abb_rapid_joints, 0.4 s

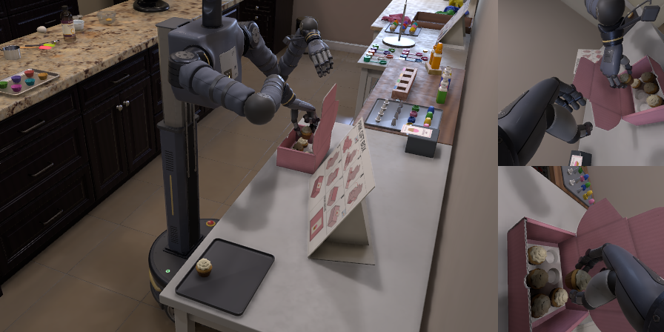R joints 85 19 -101 126 33 -77 59, 421 42 122, 31 -16 -94, 62 78 7, 38, tips 14 21 125, 24 74 125, 6 73 126, -10 41 62, -22 39 56. L joints 11 43 25 139 90 -85 -31, 399 237 277, 47 -20 -86, -32 87 -38, 32, tips 15 -23 124, 21 -70 125, 4 -71 125, -12 -71 121, -28 -73 109. Torso joints 740. Base. Camera 928 -1557 964, -36 78 -52, 90 43 3
T_ROB_R: MoveAbsJ [84.6,19.3,-101.2,126.5,32.9,-77.2,58.7], vmax, fine, tool0;
T_ROB_R: g_MoveTo 37.8;
T_ROB_R: Set_thumb [13.8,20.6,124.5];
T_ROB_R: Set_index [23.8,73.7,125.4];
T_ROB_R: Set_middle [6.1,73.0,125.6];
T_ROB_R: Set_ring [-9.8,41.0,62.1];
T_ROB_R: Set_little [-21.5,39.4,56.0];
T_ROB_L: MoveAbsJ [11.3,43.2,24.6,138.6,90.0,-85.4,-31.2], vmax, fine, tool0;
T_ROB_L: g_MoveTo 32.1;
T_ROB_L: Set_thumb [15.0,-23.3,124.0];
T_ROB_L: Set_index [21.4,-70.1,125.1];
T_ROB_L: Set_middle [3.6,-70.7,125.1];
T_ROB_L: Set_ring [-12.2,-70.6,121.3];
T_ROB_L: Set_little [-28.0,-72.7,109.2];
Set_torso [739.7];
Set_base [0.0,0.0,0.0];

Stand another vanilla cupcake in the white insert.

T_ROB_R: MoveAbsJ [77.1,16.9,-107.0,116.6,22.7,-70.1,59.2], vmax, fine, tool0;
T_ROB_R: g_MoveTo 22.2;
T_ROB_R: Set_thumb [13.8,24.6,123.5];
T_ROB_R: Set_index [23.7,71.5,125.3];
T_ROB_R: Set_middle [6.1,70.0,124.6];
T_ROB_R: Set_ring [-9.8,41.1,62.0];
T_ROB_R: Set_little [-21.3,39.4,55.9];
T_ROB_L: MoveAbsJ [11.3,43.2,24.7,138.7,90.0,-85.4,-31.1], vmax, fine, tool0;
T_ROB_L: g_MoveTo 32.3;
T_ROB_L: Set_thumb [14.4,-23.3,124.0];
T_ROB_L: Set_index [21.3,-70.3,125.4];
T_ROB_L: Set_middle [3.7,-70.5,125.1];
T_ROB_L: Set_ring [-12.2,-70.7,121.2];
T_ROB_L: Set_little [-27.9,-72.9,109.3];
Set_base [0.1,0.0,0.0];
